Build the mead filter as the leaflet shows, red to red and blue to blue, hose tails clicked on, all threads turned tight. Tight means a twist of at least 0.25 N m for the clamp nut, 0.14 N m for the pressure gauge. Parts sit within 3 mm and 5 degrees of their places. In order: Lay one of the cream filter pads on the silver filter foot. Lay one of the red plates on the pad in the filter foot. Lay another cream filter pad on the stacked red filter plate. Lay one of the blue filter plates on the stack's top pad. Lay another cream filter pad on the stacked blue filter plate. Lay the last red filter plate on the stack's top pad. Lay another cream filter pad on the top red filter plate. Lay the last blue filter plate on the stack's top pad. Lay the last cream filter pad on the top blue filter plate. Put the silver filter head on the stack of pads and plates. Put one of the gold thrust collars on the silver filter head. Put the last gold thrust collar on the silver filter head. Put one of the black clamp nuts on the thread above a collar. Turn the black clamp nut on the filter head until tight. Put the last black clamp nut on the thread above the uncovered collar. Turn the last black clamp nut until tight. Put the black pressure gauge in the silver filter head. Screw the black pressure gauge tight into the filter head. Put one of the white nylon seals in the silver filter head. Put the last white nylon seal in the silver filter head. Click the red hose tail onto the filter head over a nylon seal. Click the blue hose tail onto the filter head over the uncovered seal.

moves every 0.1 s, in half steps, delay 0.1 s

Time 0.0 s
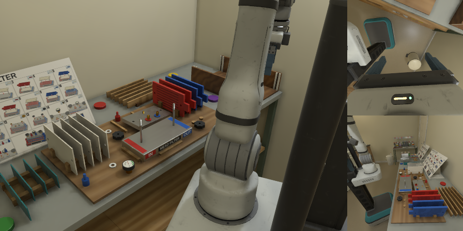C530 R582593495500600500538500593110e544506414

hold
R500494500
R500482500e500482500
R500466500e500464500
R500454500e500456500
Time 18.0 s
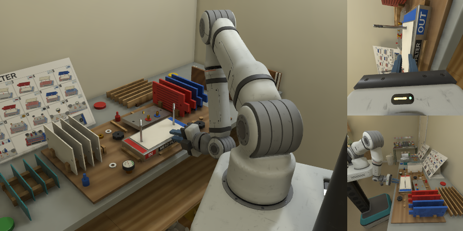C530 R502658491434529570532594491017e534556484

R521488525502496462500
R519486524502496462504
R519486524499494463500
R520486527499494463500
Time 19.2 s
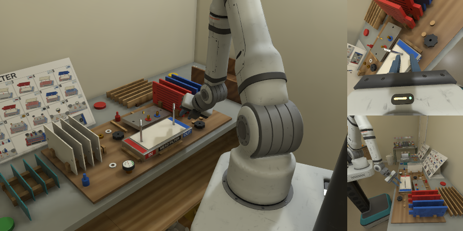C530 R514648510467574559592540501025e537514458

R508480546489488466500
R506480547489486466500
R504478551487486467500
R501478554484484468500
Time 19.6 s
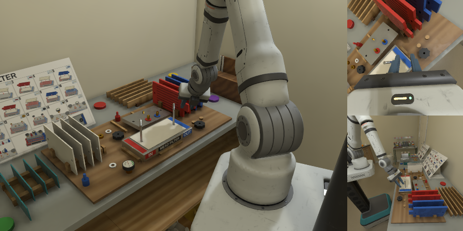C530 R515643520481585550598516509028e536509453

R496480556483482472500
R491482557482480474500
R488482560481478478500
R484482560480478480500
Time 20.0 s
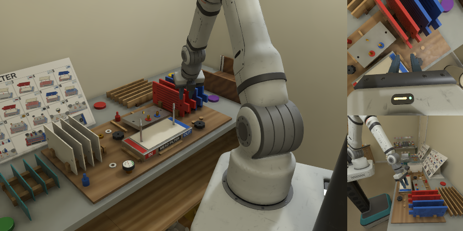C530 R514639532493593537597498523028e533511454

R477484560479476483500
R473486560478472485500
R471488560479470488500
R467490560480470490500
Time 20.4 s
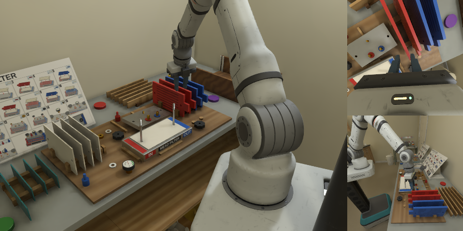C530 R509636546499598520590492542028e530519462

R465492559481470495500
R463494559482470497500
R466498551484472498500
R470502540485476499500
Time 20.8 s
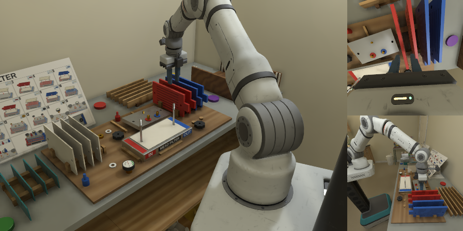C530 R501634558500600506578496563028e526535472

R480510525491484501500
R491516514497492501500
R496512505
hold
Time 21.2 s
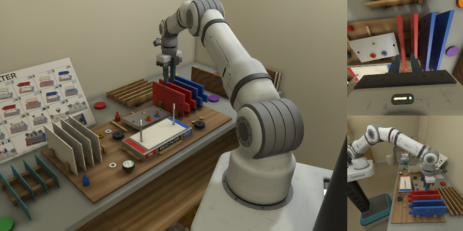C530 R497637563500600500571500570028e524548478

R500502500
hold
hold
hold
R501504498
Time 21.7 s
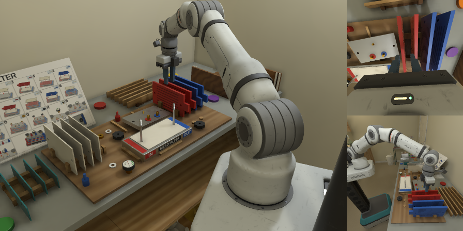C530 R497638563500600500571500570028e523549478

R500510496
R499524491
R500536489500502500495
R500544489
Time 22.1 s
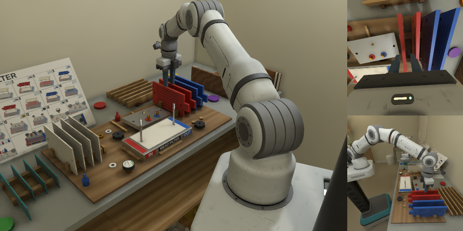C530 R497641561500600500571500570028e523549478

R500542496500500500494
R501530498
R500516500
hold
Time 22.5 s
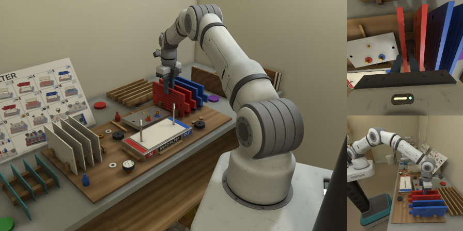C530 R497649560500600500572500570022e523552479

R500502500
R500500500500500500478
hold
hold
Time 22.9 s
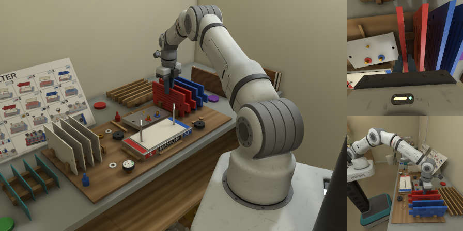C530 R497650560500600500572500570010e523552479

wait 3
R500494500
R500486500
R501468498502500501500
R499452497504502501500
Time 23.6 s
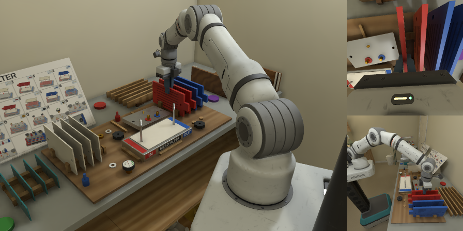C530 R497649561500600500572500570009e523552479

R497446492508508501500
R494452487513514501500
R492458482518520503500
R491464477522524504500
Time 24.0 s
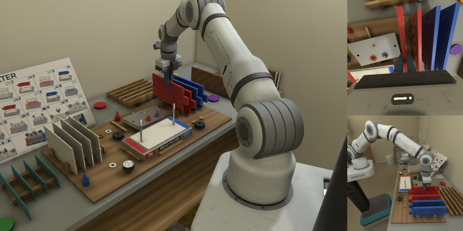C530 R496639559500600506575496566009e523541475

R491470473522526509500
R490472470522526510500
R490474470521526512500
R490474470520524514500
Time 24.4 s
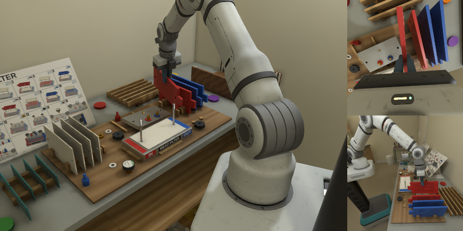C530 R494632554497597523587491549009e523526465

R491476469519524518500
R491478469518524520500
R491480467517524522500
R491480467515522523500
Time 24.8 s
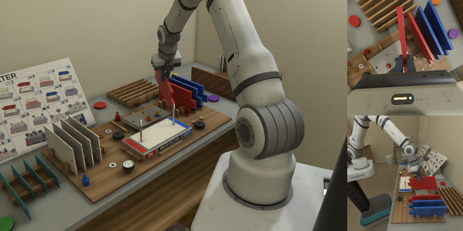C530 R492627547491592538595497531009e525515456

R493482467512522524500
R493484467512520526500
R494488466511520528500
R496490464510520530500
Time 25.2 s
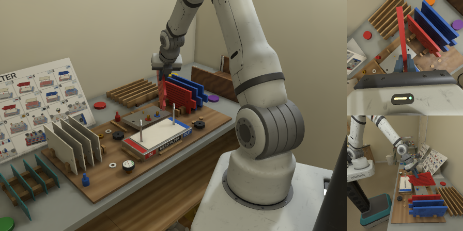C530 R490624540482585550598512515009e526508449

R495490464509518531500
R495492462507516533500
R493494461505514532500
R496498460505514532500
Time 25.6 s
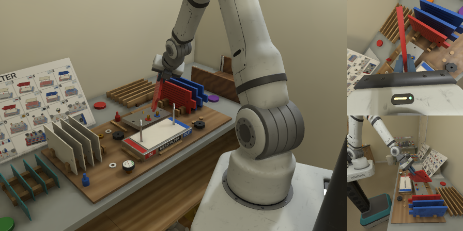C530 R489622533471575559594534503009e528504444

R498498461504512534500
R500500461502510535500
R500502460502510535500
R499504459502508535500
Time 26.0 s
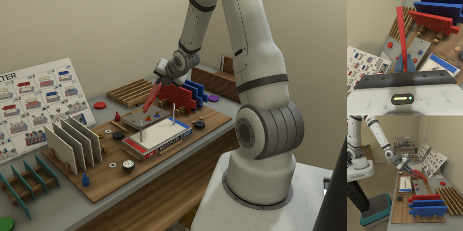C530 R488621524459565564583556496009e530503442

R499506459501506537500
R501508458499506536500
R503510458499504536500
R503510458501502537500
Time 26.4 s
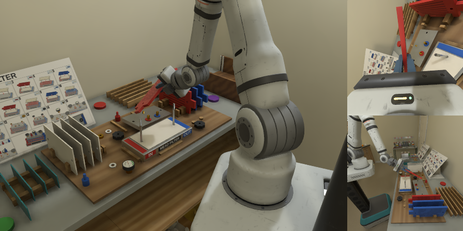C530 R488623515447552567564576492009e530504445

R505512459501502537500
R507514460501502537500
R507514460501502537500
R507516460504502536500
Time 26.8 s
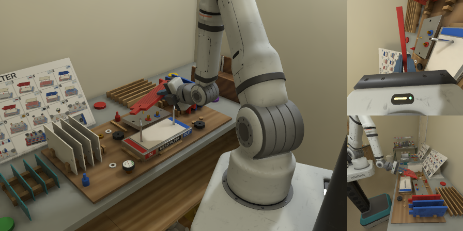C530 R489625506437535569541591491009e530512454

R509516460505500536500
R510518461505500536500
R511518466507502533500
R509518469507502526500
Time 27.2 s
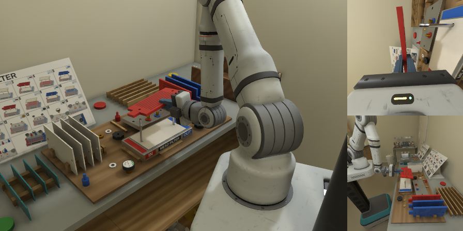C530 R491629497430516570516599493009e529528468

R505518481504502517500
R505516491
R501508496501500503500
R500504500
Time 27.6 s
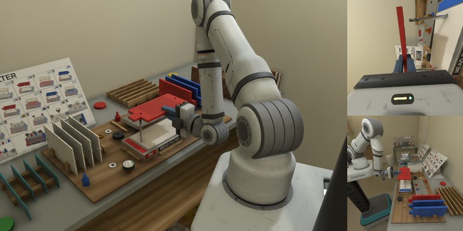C530 R493633493430505571503600496009e527541476

R499500502502500501500
hold
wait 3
R500500500
R497502501
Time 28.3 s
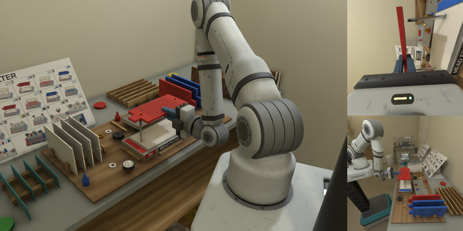C530 R493634493430504571502600497009e527542476

R497508503500498500500
R497512503
R499514502
R498512499
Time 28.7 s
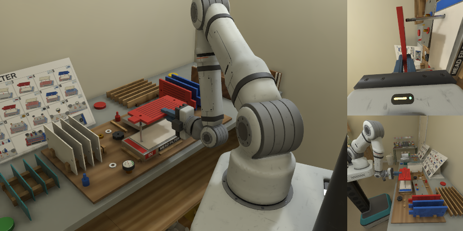C530 R492636493429504571503600497009e527544477

R498508499
hold
hold
hold
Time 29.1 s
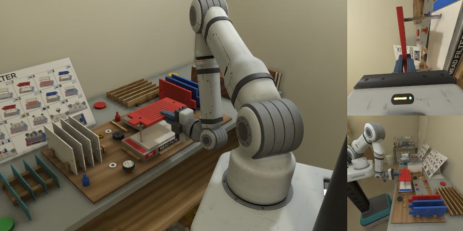C530 R492638493429504571503600497009e526546478

R500506500
R502516501500500500500
R500534500497500497500
R500550500495500496500
R500560500494500493500
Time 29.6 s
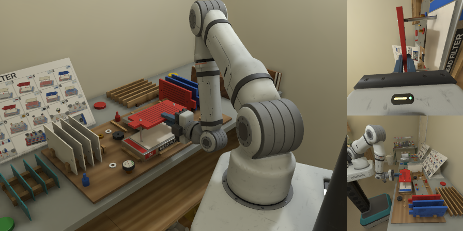C530 R492642493429506571504600496009e526549479

R500560500494500493500
R500548500495500496500
R501536498495500496500
R500522500497500497500
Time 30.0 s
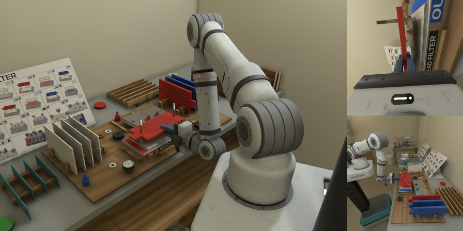C530 R492654493430512570508599491009e525559482

R500510500
hold
R500500500500500500500
hold
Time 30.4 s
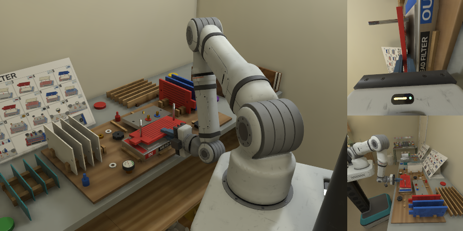C530 R492658493430514570510599490009e524561483

hold
R500500500500500500510
R500500500500500500508
hold
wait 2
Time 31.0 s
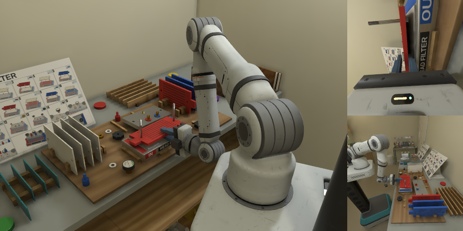C530 R492658493430514570510599490018e524561483

hold
R503498497
R507498492
R515500482
R521498474501498498500
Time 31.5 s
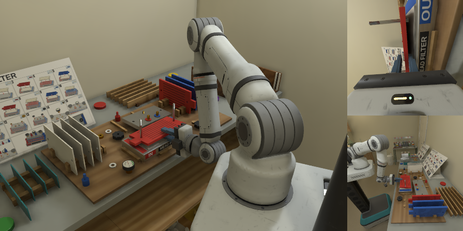C530 R493657492430514570510599490018e525561483

R510492468500494494500
R492484465502490488500
R467476464505484482500
R448472463507478477500
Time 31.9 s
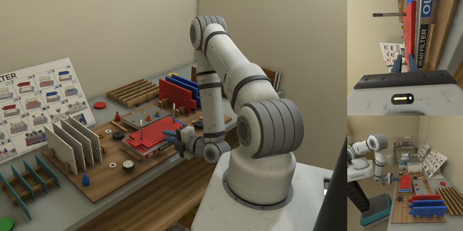C530 R493655485427518566517598491017e527560483

R442472467507476475500
R443474470508476473500
R446474473508476473500
R447476476508476473503
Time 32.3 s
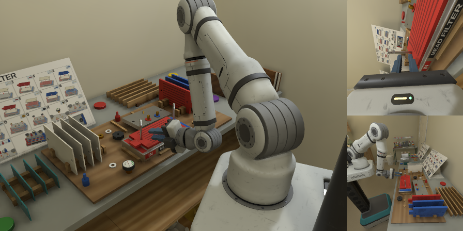C530 R481649478421530554536593501017e517545475

R448478478509478471500
R452480480509478471500
R453480482509480471500
R454480485511480472500
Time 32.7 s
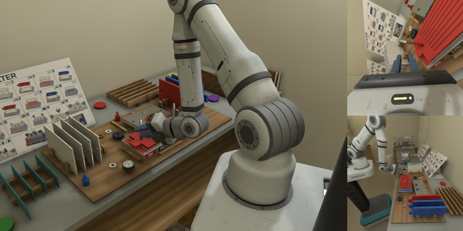C530 R470645474421543543553583514020e510529461

R454480487511480470500
R455482489509482469500
R456482492508484469500
R455482494508484469500
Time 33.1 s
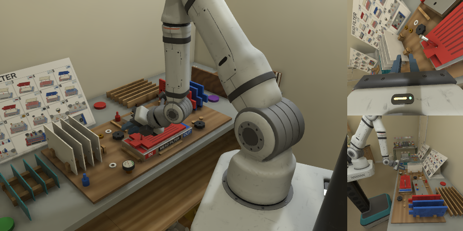C530 R460641471427557536567568529020e507515446

R454484497508486467500
R455486500506488466500
R454486502506488466500
R456486505505488465500
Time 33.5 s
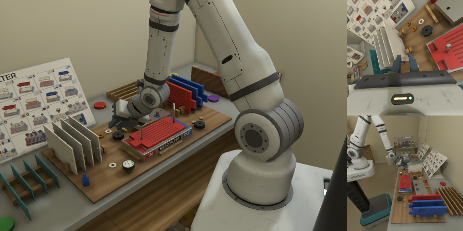C530 R449637471439572533578548539020e506507433

R457488507501490464500
R456490509499490463500
R457492512498490465500
R460494515496492466500
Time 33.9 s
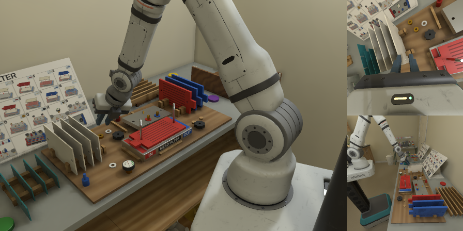C530 R440635473457586529585526547020e504505426

R462494516492490465500
R463496514489488466500
R465500514486486469500
R466500515485484473500
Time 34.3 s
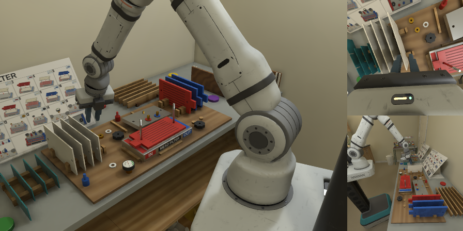C530 R431634476478595521585508552020e498509427

R468500516484480475500
R471502515483478477500
R474506512482480480500
R479510509484482485500
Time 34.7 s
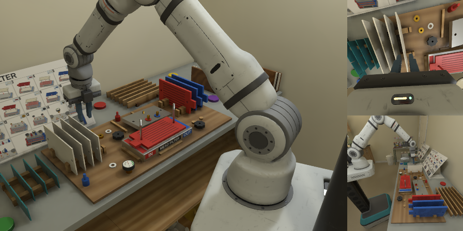C530 R424634479494600506577500564020e490518432

R489514507490488492500
R495518502494494498500
R499514502
R500508500500500500500
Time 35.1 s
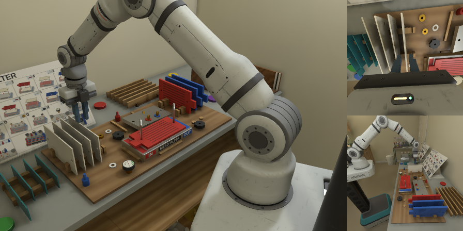C530 R422638480499600499571501570020e485526436

hold
hold
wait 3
R502502501
R502508501
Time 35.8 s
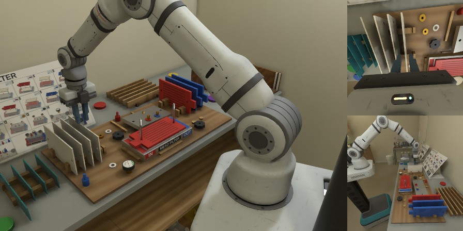C530 R422638480499600499571501570020e485526436

R502522501
R500534500502500501496
R500540500
R500536500
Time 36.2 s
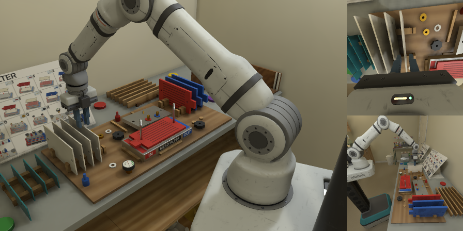C530 R422644480499600500571501570020e484528437

R500524500
R500512500
hold
R500500500
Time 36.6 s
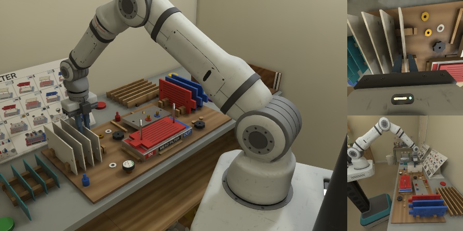C530 R422649480499600500571501570016e482531438

R500500500500500500484
hold
hold
hold
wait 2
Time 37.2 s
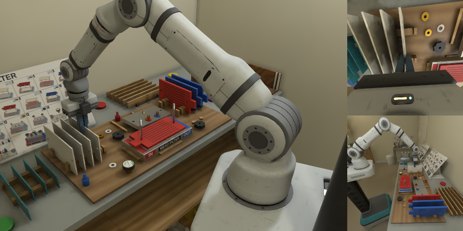C530 R422649480499600500571501570003e482531438

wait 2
R500494500
R500486500
R502468501500502500500
R504454501502504501500
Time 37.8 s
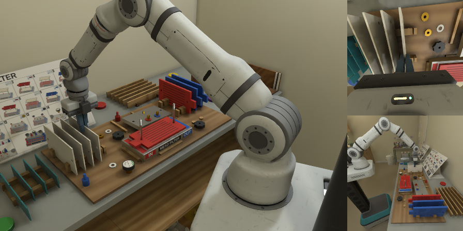C530 R422647480499600500571501570003e482531438

R510454502505508504500
R518460505510516508500
R525468507514522514500
R529476507514524518500
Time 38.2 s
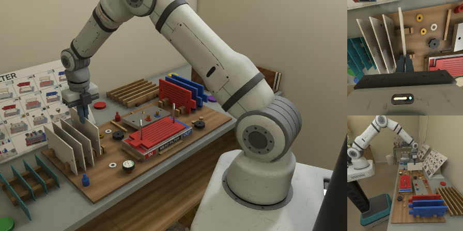C530 R424638481496600504576501565003e487523435

R529482507514524520500
R529482507516526521500
R529482507515524523500
R531482508512524526500
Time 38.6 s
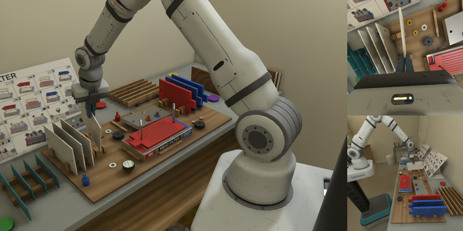C530 R430634483483597517586506550003e495513431

R531482508509522527500
R531482508509522527500
R532484506508520529500
R534486506508520531500
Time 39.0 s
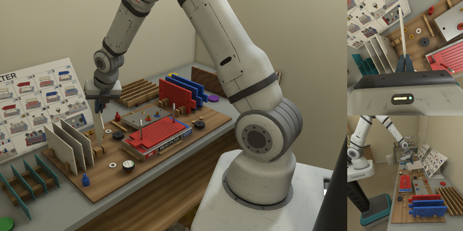C530 R437630484469590529591520536003e503506428

R536488507506518530500
R536488505503518531500
R536490505502516533500
R538492506502516533500
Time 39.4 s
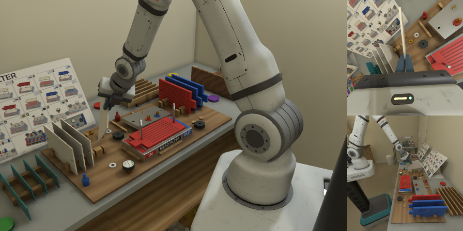C530 R444627485453580538588540524003e509502428

R540494507501516532500
R540494507500514534500
R542498507498514533500
R545500506498514533500
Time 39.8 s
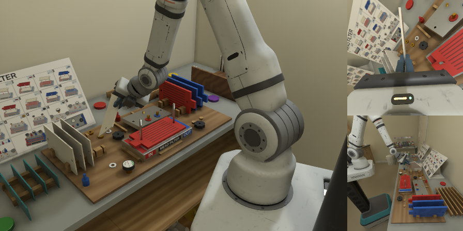C530 R453626487440566545578561515003e514502431

R545502506498514533500
R547502507497514535500
R548504510497512535500
R550506508498514533500
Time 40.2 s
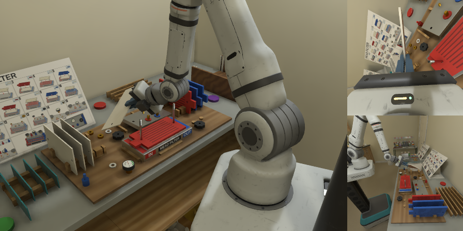C530 R463626488430550551561579506003e517506440

R550508508498514533500
R550508508500514534500
R552508509500514534500
R552510509500516534500
